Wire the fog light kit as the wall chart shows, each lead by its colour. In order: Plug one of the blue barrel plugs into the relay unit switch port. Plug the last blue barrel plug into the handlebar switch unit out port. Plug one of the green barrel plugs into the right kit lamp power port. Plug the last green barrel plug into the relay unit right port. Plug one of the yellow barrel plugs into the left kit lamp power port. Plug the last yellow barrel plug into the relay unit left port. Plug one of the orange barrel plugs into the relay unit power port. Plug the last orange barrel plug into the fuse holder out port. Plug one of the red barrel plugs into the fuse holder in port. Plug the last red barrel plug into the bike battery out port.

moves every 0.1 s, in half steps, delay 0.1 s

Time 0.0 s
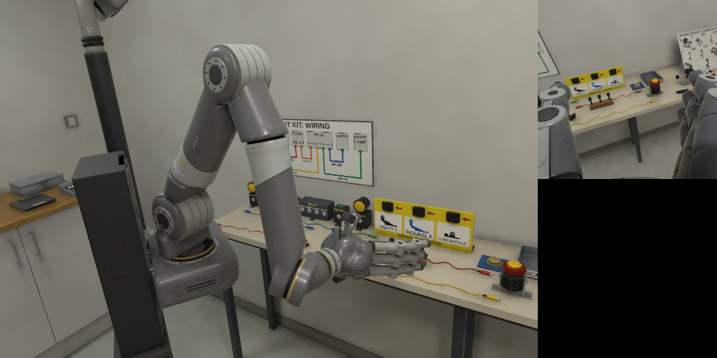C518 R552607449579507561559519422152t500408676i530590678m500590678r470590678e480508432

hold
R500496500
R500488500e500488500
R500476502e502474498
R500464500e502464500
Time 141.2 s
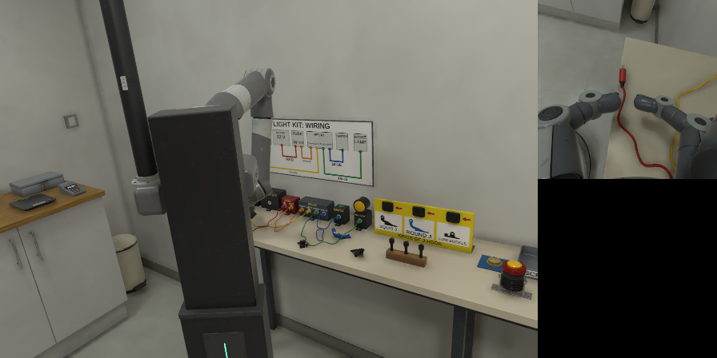C518 R435670632444568548554486583015t500480658i530625657m500518660r470624657e485525604

R470524521
R462530525
R462530525500498502500
R469528519
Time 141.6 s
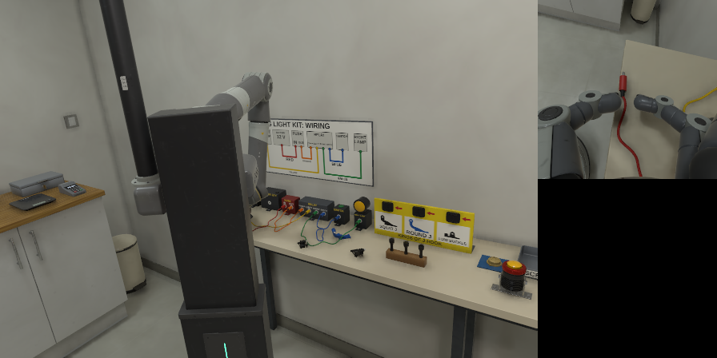C518 R430675636444568547554486583015t500480658i530625657m500518660r470624657e482530606

R481524514t500504500m500496500
R489516507t500505500m500495500e483514507
R496510502m500495500e486508505
R500506500t500504500m500495500e500508500
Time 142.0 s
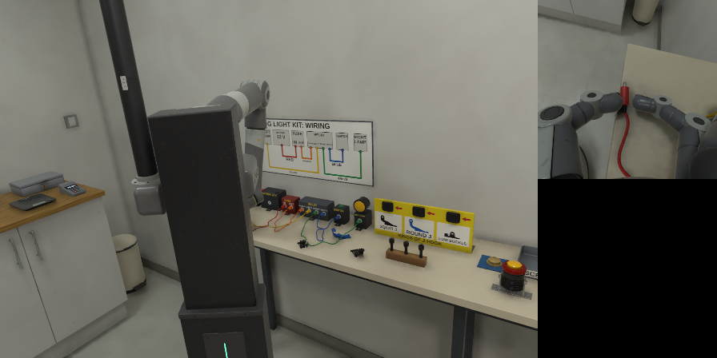C518 R425680639443567547553487584010t500482658i530625657m500516660r470624657e478536608

Rt500504500m500495500
Rt500499499m500499499
Rt500501498i500498502m500496497r500498502
Rt500503497i500494505m500493495r500494505
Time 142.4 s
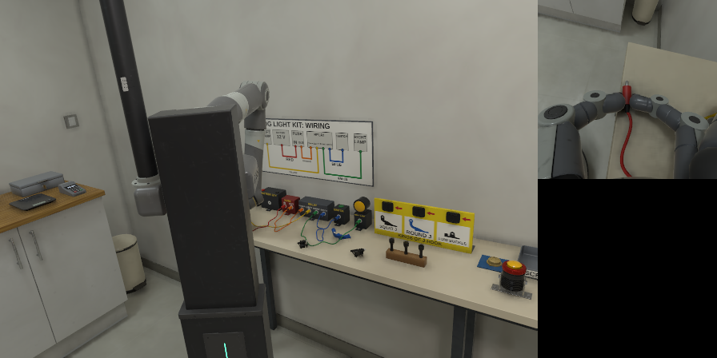C518 R425681639443567547553487584005t500485658i530625657m500513661r470624657e478536608

Rt500505498i500493506m500492496r500493506
Ri500492506r500492506
Rt500505497i500492506r500492506
R500498500t500507496i500492506m500489494r500492506
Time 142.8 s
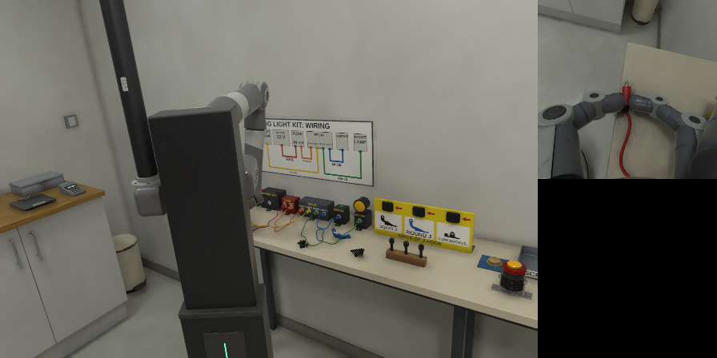C518 R425681639443567547553486584004t500484658i530618663m500512660r470620661e478536608

R500488500t500511493i500492505m500482489r500492506
R500474502500502500500t500516490i500492505m500475483r500492506
R509464513502510500500t500515491i500492505m500476485r500492505
R520464526504520498500t500512493i500492505m500481489r500492505
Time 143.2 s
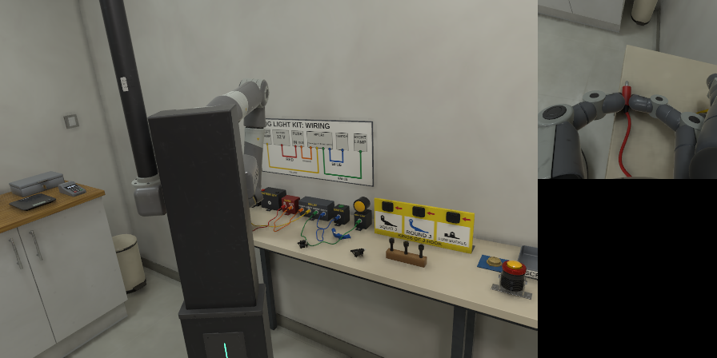C518 R425677640444567549555486583004t500484659i530607670m500512660r470611667e479531608

R531478538505534494500t500509495i500492504m500487493r500492505
R540494543507546491500i500492504r500492505
R541498539507552489500t500510493m500485491r500492504
R541498535505552488500t500512492i500496502m500482489r500494503
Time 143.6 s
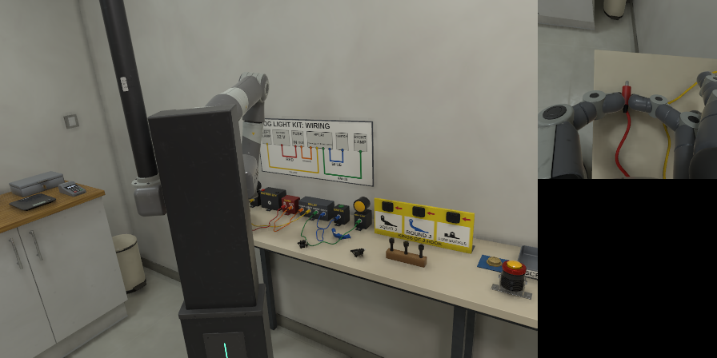C518 R432673647460567562572481567004t500484659i530598675m500512660r470603672e479529607

R539500531505552486500t500514491m500479486r500495502
R539500529503554484500t500516489m500477484r500496502
R536500527501554484500t500517488m500475482r500497501
R537498529501556484500
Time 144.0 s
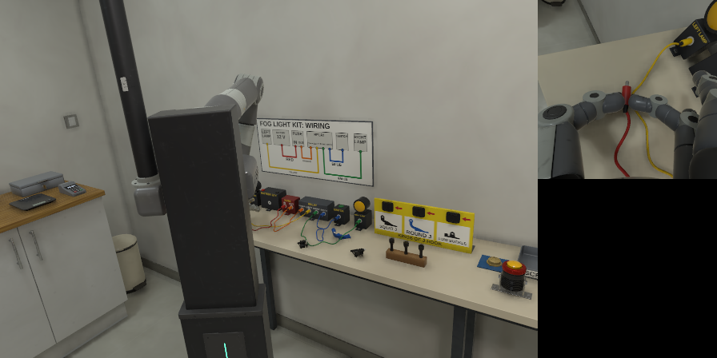C518 R442672655494568573590471534004t500484659i530595676m500512660r470596676e473530609

R539498531499558484500
R541500531497558484500
R543500533497560482500
R543498535495562482500
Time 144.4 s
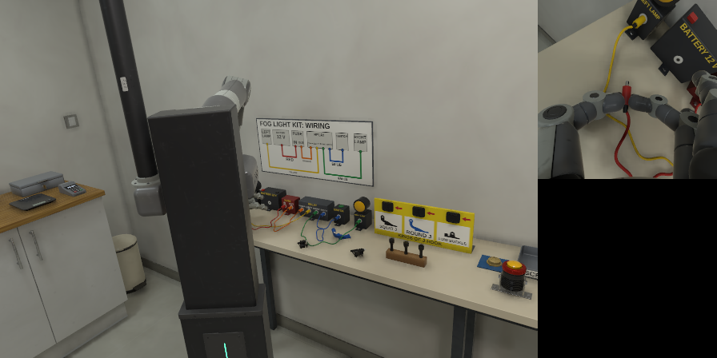C518 R452672661532567567592462495004t500484659i530594677m500512660r470594676e460532611

R545500536493562485500e456532506
R549500538493556487500e478546506
R549498538495546488500e490544503
R543498535495534492500e496540502
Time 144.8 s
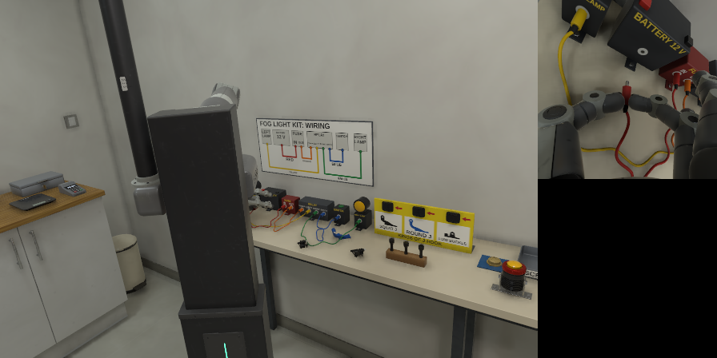C518 R465672670567564539574450456004t500484659i530594677m500512660r470594676e451541613

R530504528498516496500e502530502
R520506520t500515490i500499500m500478485r500499501e506520501
R509506509t500514491m500479487
R502502504t500512492i500498501m500483489r500498501
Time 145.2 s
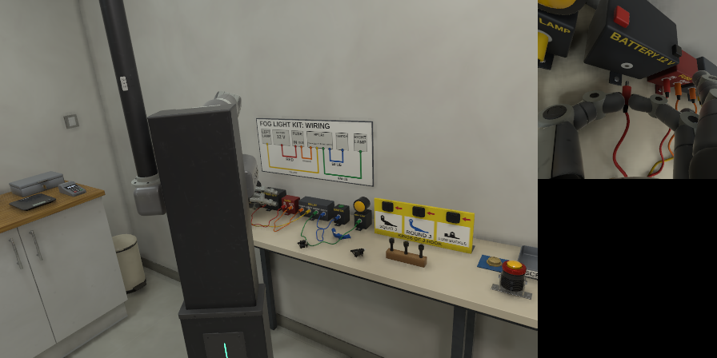C518 R471673675572562530567447448004t500484659i530594677m500512660r470594677e452545613

Rt500508495m500487493
hold
R502498502i500501499r500501499
R506500505
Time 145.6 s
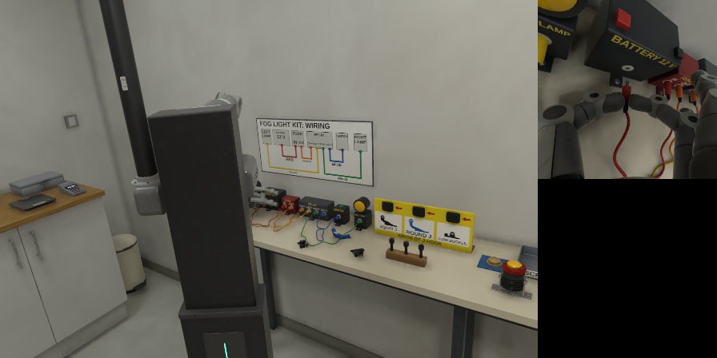C518 R471673675572562531568447449004t500484659i530592677m500512661r470592677e452545613

R511502509
R513502513
R511498515
R509498513
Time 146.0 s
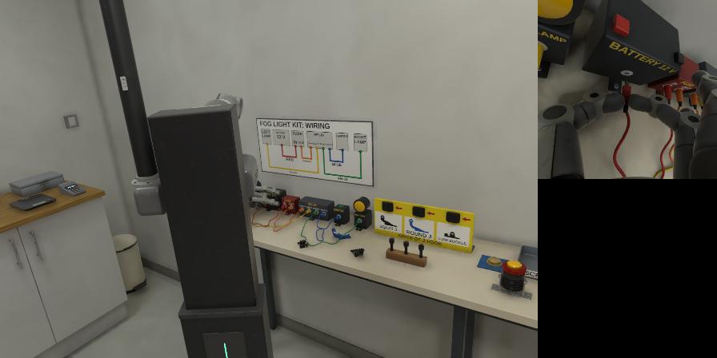C518 R473673677572562531568447449004t500484659i530593676m500512661r470593676e453546613

R507500509
R504500506500498500500
R504498504
R504498506t500510494i500501500m500485491r500501500
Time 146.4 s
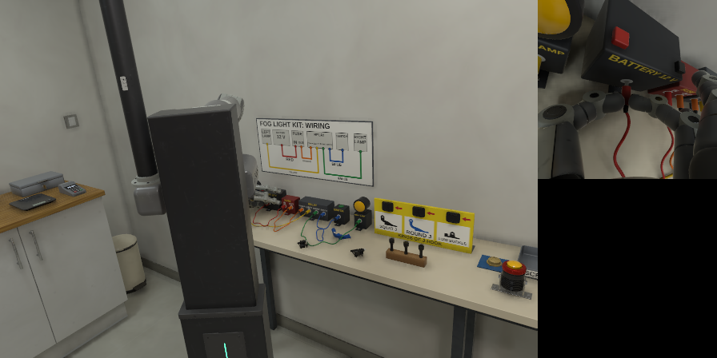C518 R474673679572562531568447449004t500484659i530594676m500512661r470593676e454547613

R504498506t500512493m500482489
R506498505t500513492m500480487
R506498505t500515490m500478485
R506498505t500516489m500475483
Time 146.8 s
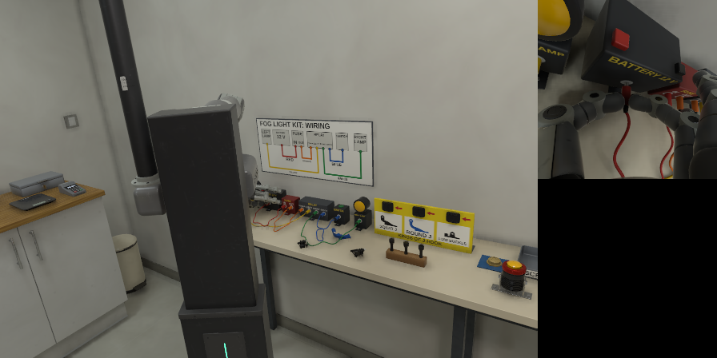C518 R475673679572563531568447449004t500484659i530595676m500512661r470595676e454547613

R511498511t500517489m500474482
R518496521
R522496524
R522496520
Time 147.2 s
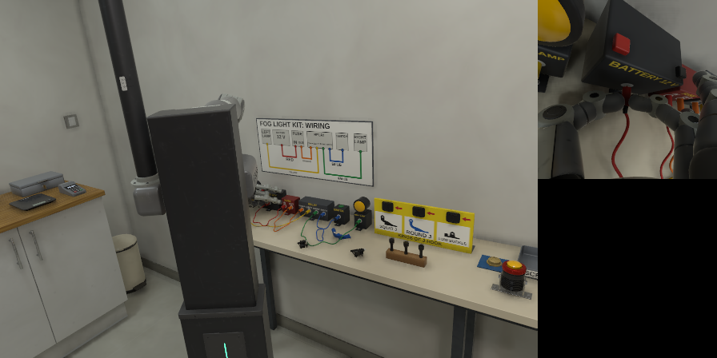C518 R476673681571563531568447450004t500484659i530595676m500512660r470595676e455547613

hold
hold
hold
R504498504
R500498498
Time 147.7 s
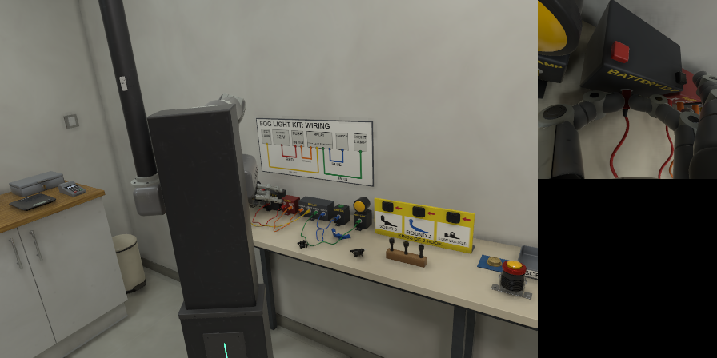C518 R476673682571563531568447450004t500484659i530595676m500511660r470595676e455548613

R498498496
Rt500514491m500481487
R500500500t500505497m500493496
R502500500t500499500m500501500
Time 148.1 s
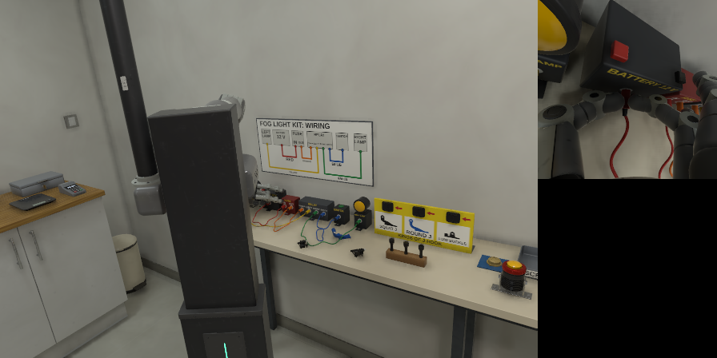C518 R476673682572562531568447449004t500484660i530595676m500511661r470595676e455547613

Rt500498500m500502500
Rt500496500m500504500
Rt500495500m500505500
Rt500496499i500515492m500506500r500515492
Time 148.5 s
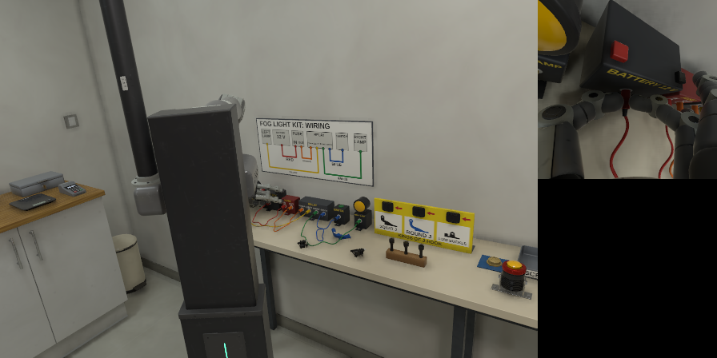C518 R477673682572562531568447449008t500482660i530595676m500513660r470595676e455547613

Rt500498499i500517491r500517491
Rt500500499i500520488m500502500r500520488
R498496500i500516489r500516489
R489480491i500512490r500512490
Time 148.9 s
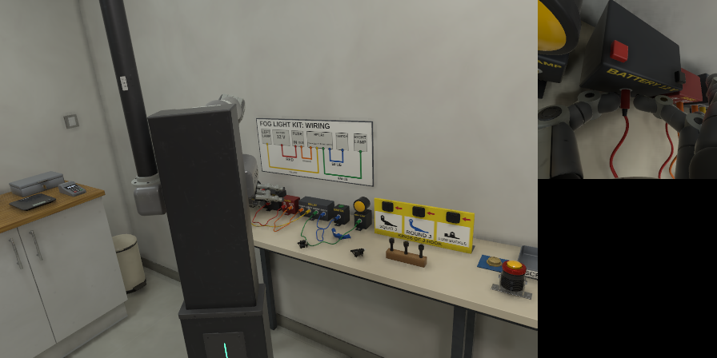C518 R476673682572562531568447449016t500479658i530614666m500518660r470614666e455547613

R480460480502502502500i500508494r500508493
R483436459505502508500e516418495
R489420441507502513500t500497500i500504496m500504500e531388485
R500410428509504515500t500493500i500502498m500508500e534376475
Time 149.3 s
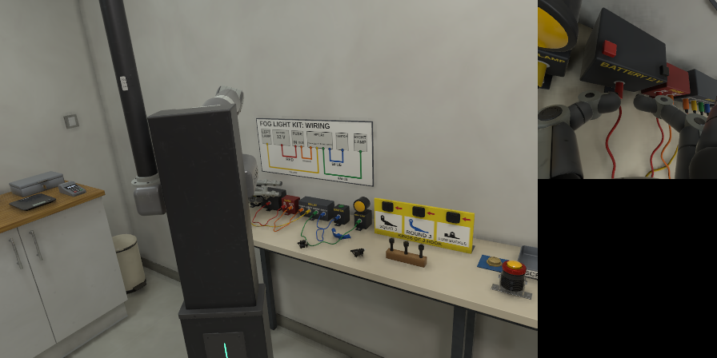C518 R473662675569564533570451447015t500479658i530623659m500518660r470624658e457530611

R505406419509504515500e533372463
R504412425505502510500e523390460
R503424438500502504500e513414463
R500444456
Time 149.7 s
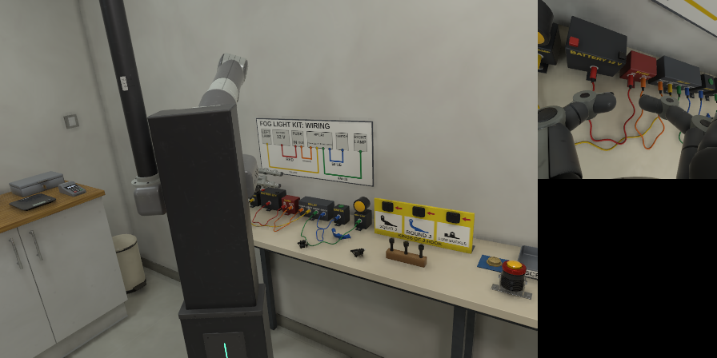C518 R473642659563568536574462444029t500473658i530624657m500526661r470624657e463505603

R496462472
R495480488500502500500
hold
hold
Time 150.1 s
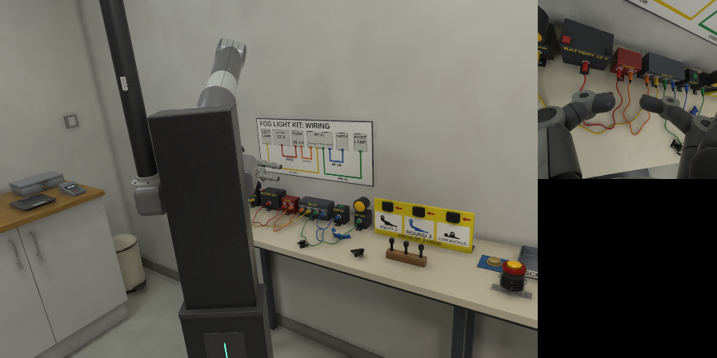C518 R472635654563569536573462444030t500473658i530624657m500526661r470624657e463499600

hold
hold
hold
hold
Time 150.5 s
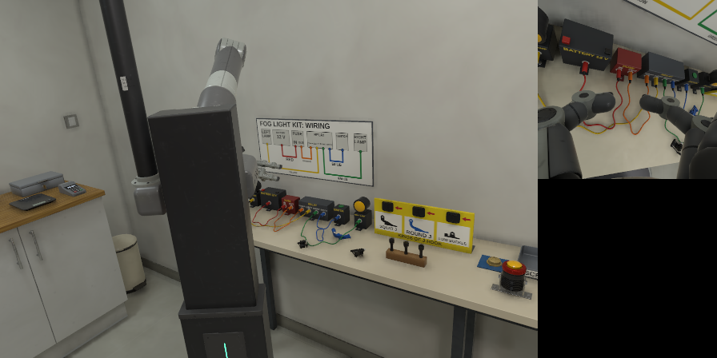C518 R472635654563569536573462443030t500473658i530624657m500526661r470624657e462499600

hold
hold
hold
hold
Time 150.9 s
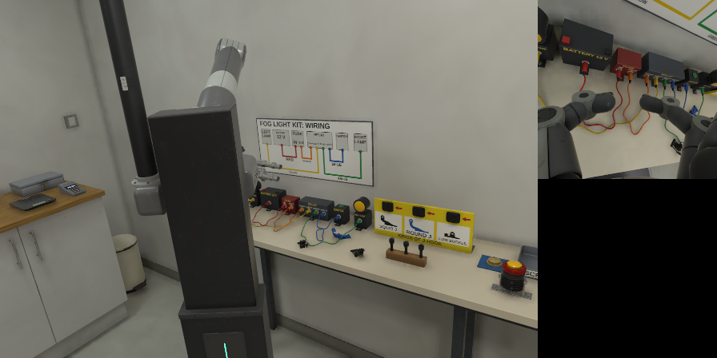C518 R472635654563569536573462443030t500473658i530624657m500526661r470624657e462499600

hold
hold
hold
hold
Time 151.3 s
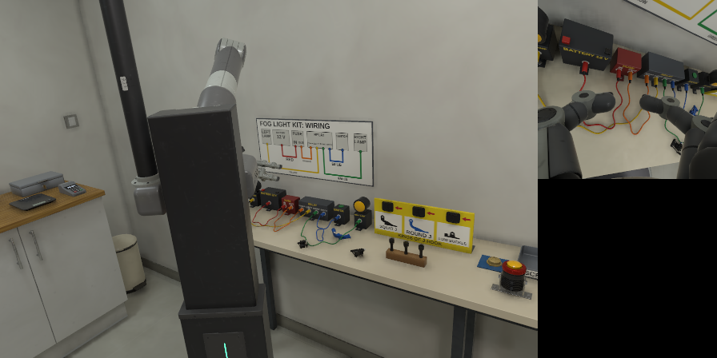C518 R472635654563569536573462443030t500473658i530624657m500526661r470624657e462499600

done
